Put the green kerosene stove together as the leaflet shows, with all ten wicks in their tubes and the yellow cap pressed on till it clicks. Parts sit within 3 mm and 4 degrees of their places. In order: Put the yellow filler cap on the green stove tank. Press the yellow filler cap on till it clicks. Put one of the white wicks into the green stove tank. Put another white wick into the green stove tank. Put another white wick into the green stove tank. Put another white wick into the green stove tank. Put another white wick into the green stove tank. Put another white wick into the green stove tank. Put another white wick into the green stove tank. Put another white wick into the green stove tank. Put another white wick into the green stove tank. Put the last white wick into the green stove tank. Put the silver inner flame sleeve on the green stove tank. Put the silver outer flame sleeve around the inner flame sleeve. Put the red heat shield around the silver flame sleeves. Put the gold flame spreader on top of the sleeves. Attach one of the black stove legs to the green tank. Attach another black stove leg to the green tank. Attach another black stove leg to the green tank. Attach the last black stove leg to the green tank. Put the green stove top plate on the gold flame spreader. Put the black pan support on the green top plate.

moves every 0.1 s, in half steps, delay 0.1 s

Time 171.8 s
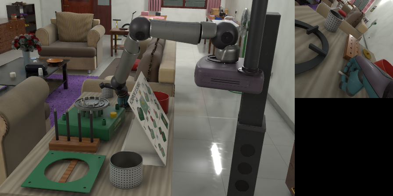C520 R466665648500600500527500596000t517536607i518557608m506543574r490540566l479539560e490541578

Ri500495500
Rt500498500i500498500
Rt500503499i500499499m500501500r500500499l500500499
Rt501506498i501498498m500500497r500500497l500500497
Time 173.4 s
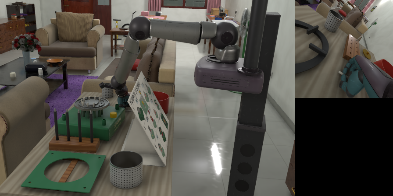C520 R466664648500600500527500596000t518536606i519553607m506544564r490541558l478541553e490540578

R500470502
R500468506500496500500
R496466518500488500500
R490466534500478500500
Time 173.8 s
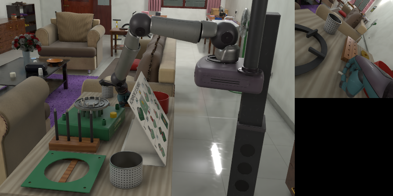C520 R466660648500600500526500597000t518536606i520553607m506544564r490542558l478542552e490537578

R482468554500468500500
R476470568500460500500
R474472578500454500500
R472472580500450500500
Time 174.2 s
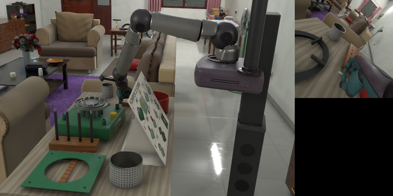C520 R463655656500600500509500600000t518536606i520553607m506544564r490542557l478542552e491533582

R474474578500452500500
R474476572500454502500
R480486558500464502500
R488498544500472502500
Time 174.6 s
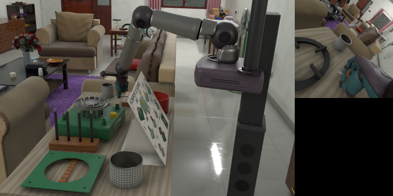C520 R458652667501600499484501599000t518536606i520553607m506544564r490542557l478542552e493531592

R500508528
R512514516
R526516510
R536516510
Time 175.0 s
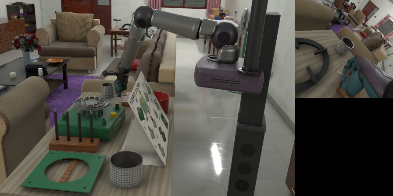C520 R458653672500600499475501597000t518536606i520553607m506544564r490542557l478542552e494532598

R534520508
R524524506
R514520504
R508514502
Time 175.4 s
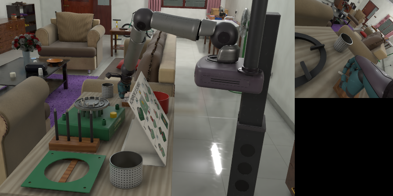C520 R462656673500600499475500597000t518536606i520553607m506544564r490542557l478542552e493534598

hold
hold
hold
Rt500502499i500497498
Rt500501500i500499500
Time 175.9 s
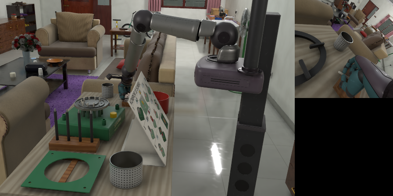C520 R462657673500600500475500597000t518536606i520553607m506544564r490542557l478542552e493536598

Rt500499500i500501500
Rt500497500i500503500
Rt500495500i500505500
Rt500495500i499509500m500499504r500500503l500499501
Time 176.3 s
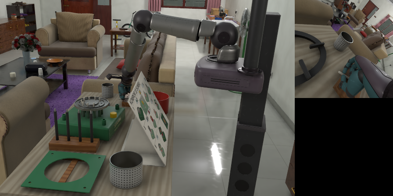C520 R462658673500600500475500597000t518535606i519554607m506544564r490542557l478542552e493536598

Rt500498500m500500506r500499504l501497503
Ri499504500m500500506l500499503
Rm500500506l500499502
Rr500500502l500500502
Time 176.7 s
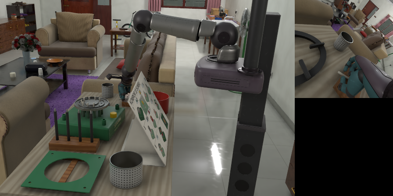C520 R462658673500600500475500597007t518531606i518563608m506544570r490541561l478539554e493536598

Rm500500503
Rr500500502l501500502
R502496500r500500502
R502482500r500500502l500500502
R502468500r500500502l500500502
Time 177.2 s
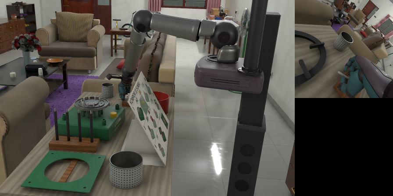C520 R462657673500600500475500597007t518531606i518563608m506544574r490541564l479539557e493535598

R502458500
R502456498
R502468498
hold
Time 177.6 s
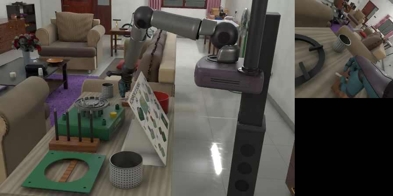C520 R462652673500600500475500597007t518531606i518563608m506544574r490541566l479539559e494531598

R502492500
hold
hold
hold
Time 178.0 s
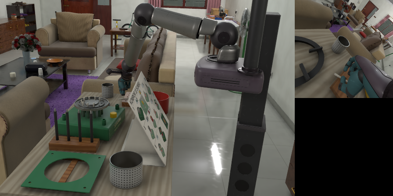C520 R462650673500600500475500597007t518531606i518563608m506544574r490541566l479539559e494528598

Rt500497505i498505506
Rt500485514i497517515
Rt500472518i497533516
Rt500464511i499535508
Rt499472503
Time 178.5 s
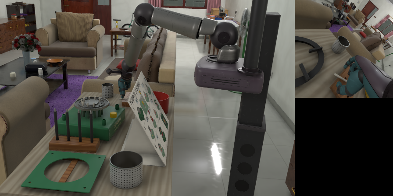C520 R462650673500600500475500597041t518510623i515590625m506544574r490541566l479539559e494528598

Rt498484499i501510499
hold
hold
R502488500502500496500t499510501i499495501
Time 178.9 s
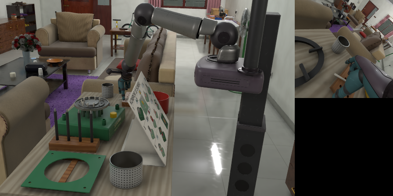C520 R462650673500600500475500597071t516488623i516604624m506544574r490541566l479539559e494528598

R500478500502500492500t499511501i499488501
R496476498504500486500t500514501i500488501
R494482498504500482500t500512500i500492499
R492490498506500478500t500512500i500492499e504496510
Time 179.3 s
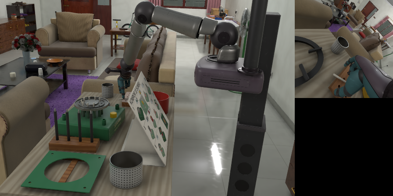C520 R462647673506600501475500597048t515503625i515590626m506544574r490541566l479539559e495526598

R492496496506500474500t500512500i500490500e502504508
R490496498506500474500t500512500i500488500
R492498496506500474500t500510500i500488500
R492498498506500474500t500509500i500488500
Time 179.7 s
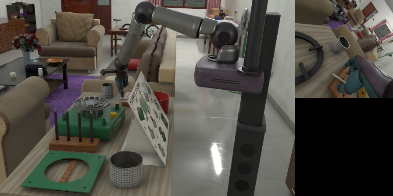C520 R461647673518598504475500597030t515516625i515579625m506544574r490541566l479539559e495527599

R492500496506500474500t500508500i500488500
R492500496506500474500t500509500i500495500
R492500496506500474500t500503500i500495500
R492498496506500474500t500504500i500497500
